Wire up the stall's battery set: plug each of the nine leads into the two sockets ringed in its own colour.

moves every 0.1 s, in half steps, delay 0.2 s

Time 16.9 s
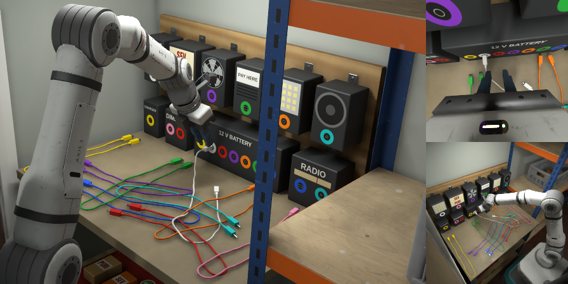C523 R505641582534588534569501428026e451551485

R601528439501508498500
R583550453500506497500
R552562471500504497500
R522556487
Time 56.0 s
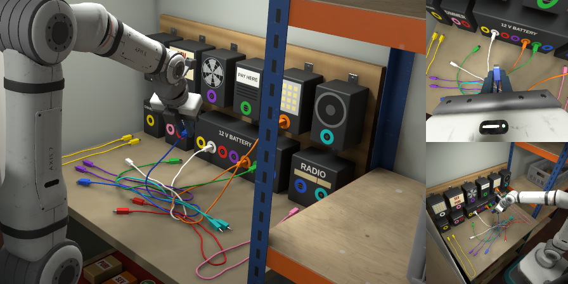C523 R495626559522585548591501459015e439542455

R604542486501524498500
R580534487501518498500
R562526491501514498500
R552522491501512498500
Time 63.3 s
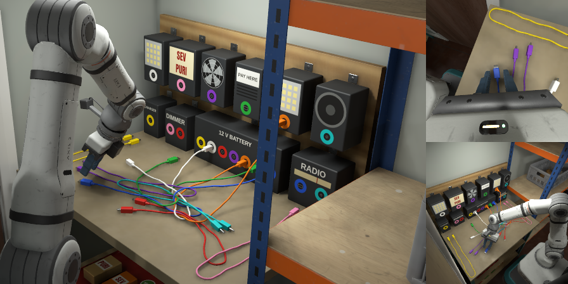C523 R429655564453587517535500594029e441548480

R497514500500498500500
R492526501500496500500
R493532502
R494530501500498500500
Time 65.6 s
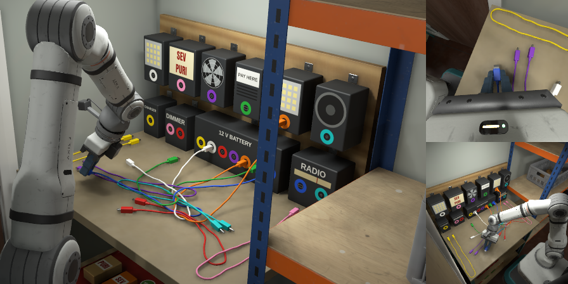C523 R428655564453587517533500594015e441548481

R500498500
hold
hold
R500496500
R512472497500502500500
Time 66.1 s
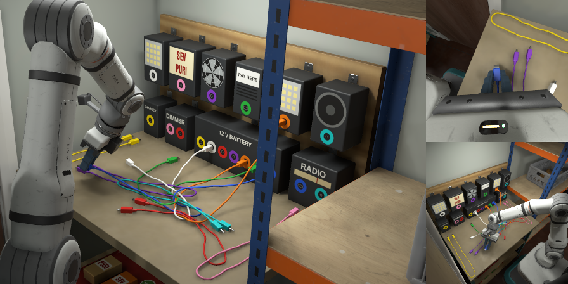C523 R428652564453587516533500594015e441548480

R530446490500508500500
R562432477500526500500
R594434466500546500500
R617448455502562501500
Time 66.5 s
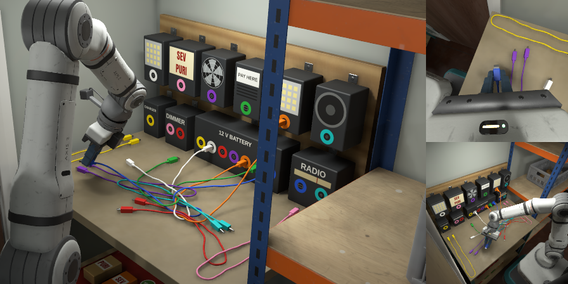C523 R430647563453587517535500594015e441547476

R626462450500570500500
R627470448500574500500
R630470448500576500500
R631470446500576500500
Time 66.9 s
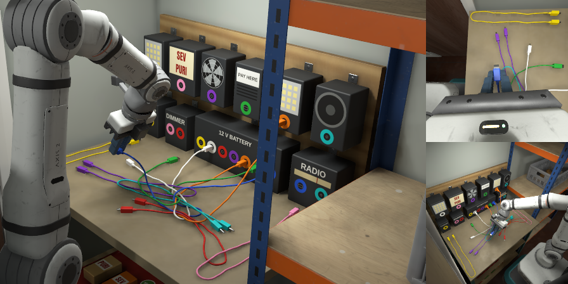C523 R452636555463586535568500573015e440543459

R634470446500574500500
R635470444500574500500
R635472444501576498500
R637474445500576497500
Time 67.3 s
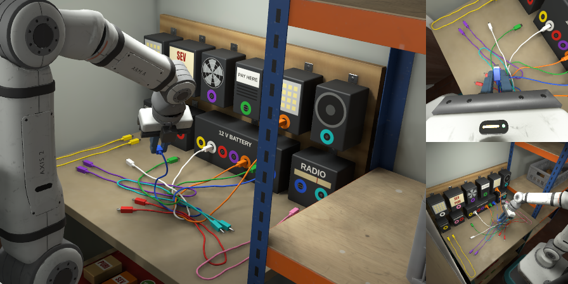C523 R479629544484585550596501529015e435542448

R640480448500576497500
R645492457500572500500
R647508471501568498500
R642530495500558497500
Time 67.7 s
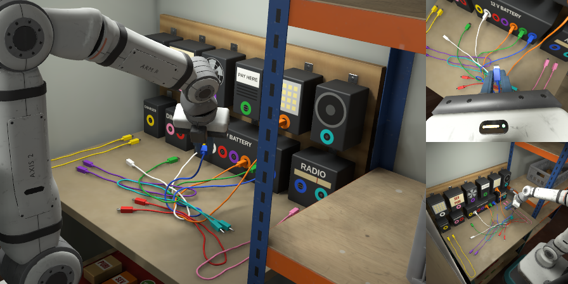C523 R507624532512585551597501477015e433542445

R632550517500546497500
R621570536501534498500
R608578546501524498500
R583580546501516498500
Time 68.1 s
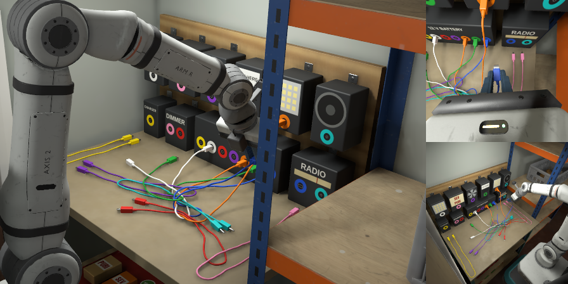C523 R535629530531585543580501440015e447543455

R560576540
R539568532500504500500
R526554525
R512532514
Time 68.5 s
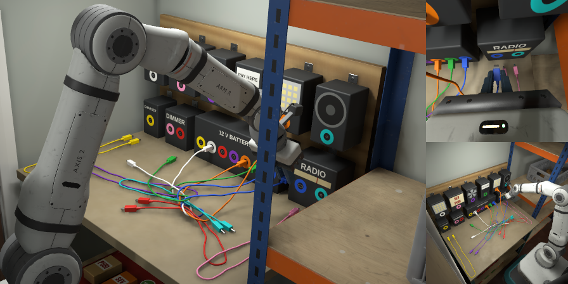C523 R553644538537584539572501430015e465549468

hold
R500502500
R500500500
hold
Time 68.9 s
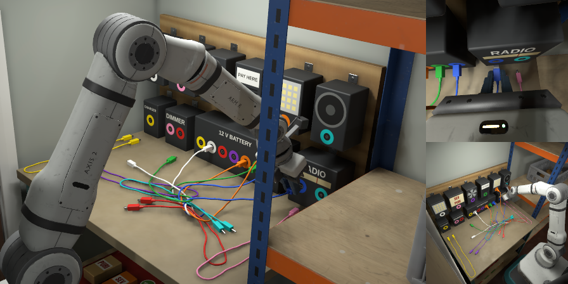C523 R556652541537585538571501429015e471553473

hold
R506500505498500499500
R513502510
R513502512
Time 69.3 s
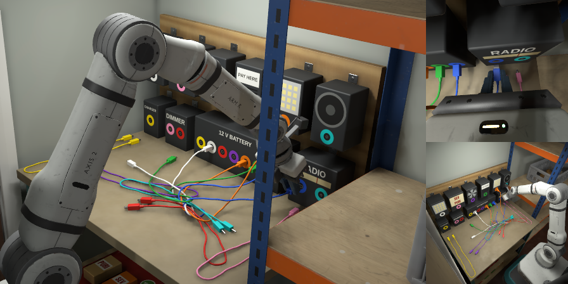C523 R556652542537585538571501429015e471553473

R512500511
R512498511
R513500512
R516500515
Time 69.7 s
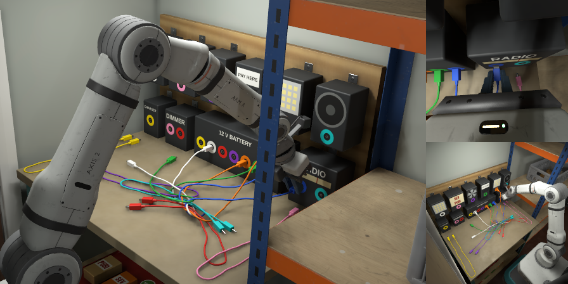C523 R558652543537585538571500429015e473554474

R517500518
R515500514
hold
R513500512
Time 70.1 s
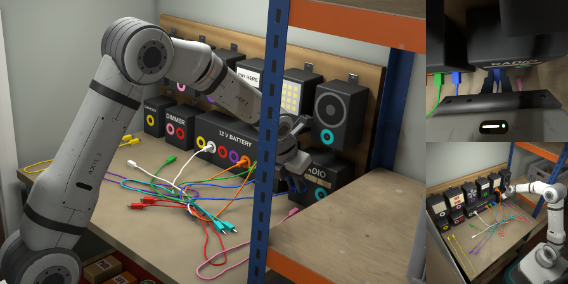C523 R560652545536586537571500429015e474555476

hold
R512500511
R506500505
R500500500502500497514
R498500499
hold
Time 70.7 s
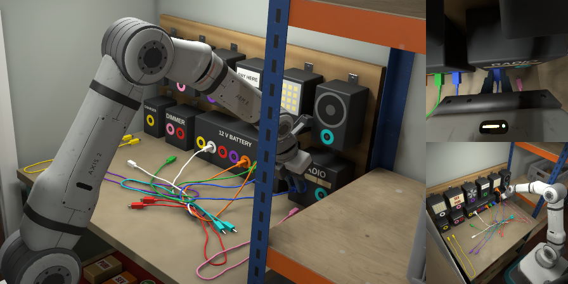C523 R560652545536586537571500429015e474555475

hold
R498496496
R488474486
R472450471
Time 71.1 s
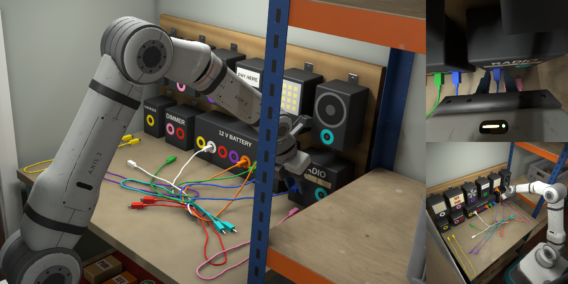C523 R559652545537585537571500429029e473554475

R446432449500496500500
R425426431500490500500
R412420424500484500500
R408416433500478500500
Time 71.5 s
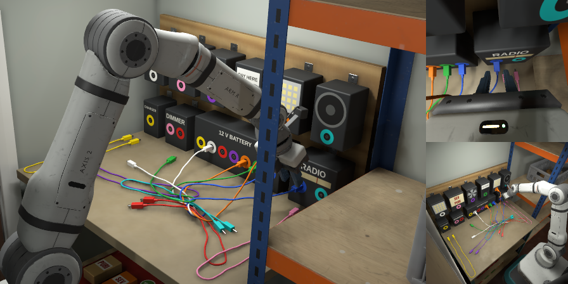C523 R554644539537585538571500430029e466550469

R397420460499476502500
R386430492499476502500
R379450531499482502500
R381468561499486502500
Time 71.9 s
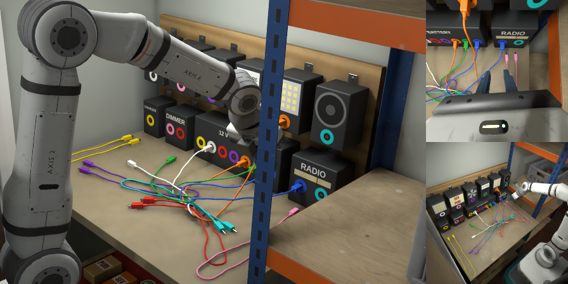C523 R535627526532585543580500440029e444543453

R388484586499490502500
R392494596499492502500
R396500602499494502500
R396502604499494502500
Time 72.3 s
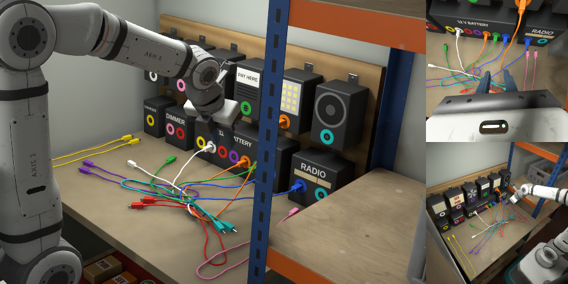C523 R511619536527585545586500449029e433542445

R396502604499494502500
R396502604
R402508609499496502500
R412518614499494502500
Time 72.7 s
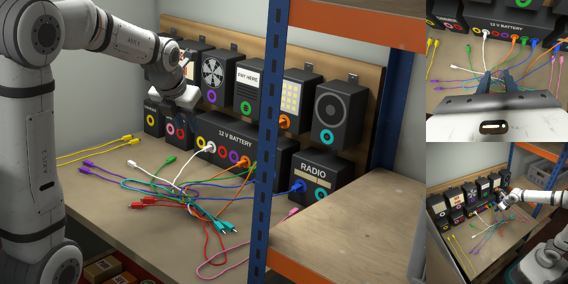C523 R490619556525586545588499452029e436542450

R434538621
R461554621502496501500
R501576611
R534592594
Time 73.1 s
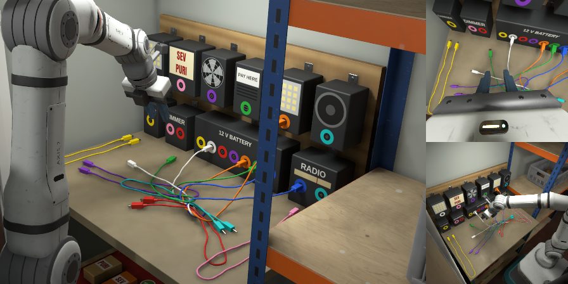C523 R473623578523587544589499454029e439544466

R544602571
R537602551
R521590528
R509572514
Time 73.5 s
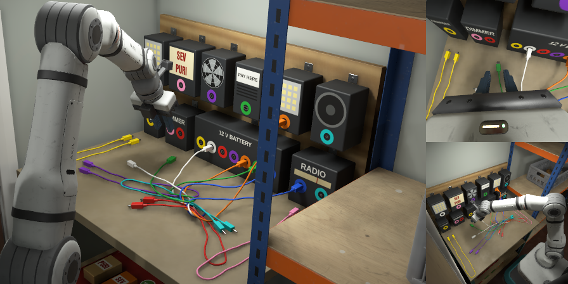C523 R476640597523587544589500455029e444552488

R502540504
R502514501
hold
hold
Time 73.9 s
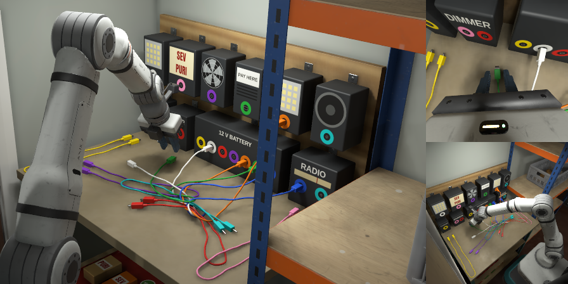C523 R479655601523586545589500455029e447557497

R502516501
R500530503500504500500
R502536504
R500528503
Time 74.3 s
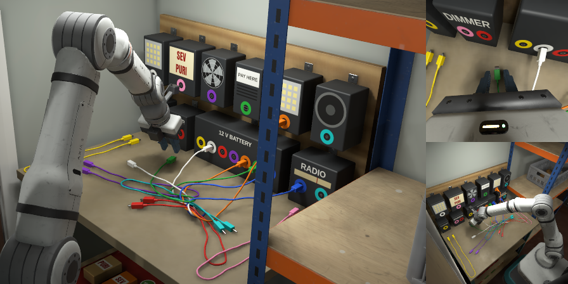C523 R479656601523586545589500455029e447557498

R501524498
R500520500
R500512500
hold
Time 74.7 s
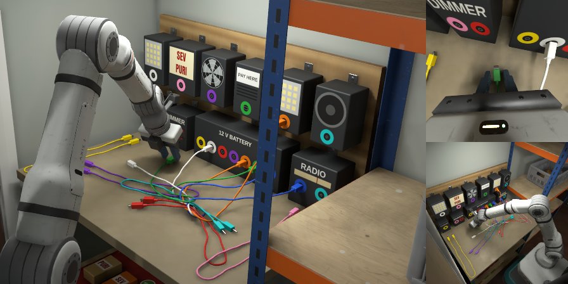C523 R480662602523586545589500454029e448559501

hold
R500502500497500500471
hold
hold
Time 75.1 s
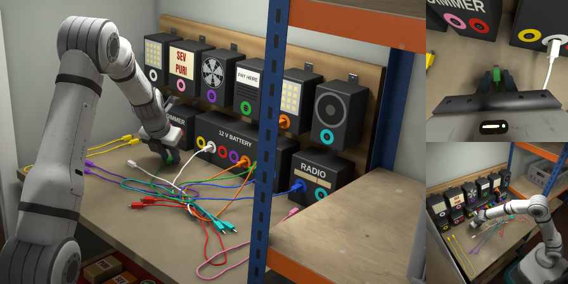C523 R480663602523586545589500454029e448559501

hold
hold
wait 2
R501490498
R501474498
